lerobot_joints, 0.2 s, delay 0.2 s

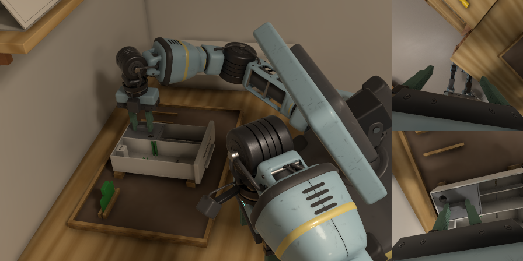R joints 150 67 -100 78 -83 104 -52, 534 -517 99, 0 -1 -100, -89 45 0, 35. L joints 164 31 -81 97 128 -111 77, 412 131 282, 0 0 -100, 0 -100 0, 110. Torso joints 256. Base. Camera 586 615 903, -15 -79 -60, -97 23 -7
{"right_j1.pos": 150.3, "right_j2.pos": 66.7, "right_j3.pos": -100.5, "right_j4.pos": 78.4, "right_j5.pos": -83.5, "right_j6.pos": 103.7, "right_j7.pos": -51.6, "right_grip.pos": 32, "left_j1.pos": 164.0, "left_j2.pos": 30.9, "left_j3.pos": -81.0, "left_j4.pos": 97.3, "left_j5.pos": 128.3, "left_j6.pos": -111.3, "left_j7.pos": 76.6, "left_grip.pos": 100, "t1.pos": 256.2, "forward.pos": 0.0, "left.pos": 0.0, "turn_left.pos": 0.0}

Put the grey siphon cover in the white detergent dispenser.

{"right_j1.pos": 150.3, "right_j2.pos": 67.0, "right_j3.pos": -100.3, "right_j4.pos": 78.5, "right_j5.pos": -83.4, "right_j6.pos": 103.5, "right_j7.pos": -51.6, "right_grip.pos": 43, "left_j1.pos": 164.0, "left_j2.pos": 30.9, "left_j3.pos": -81.0, "left_j4.pos": 97.3, "left_j5.pos": 128.3, "left_j6.pos": -111.3, "left_j7.pos": 76.6, "left_grip.pos": 100, "t1.pos": 256.2, "forward.pos": 0.0, "left.pos": 0.0, "turn_left.pos": 0.0}
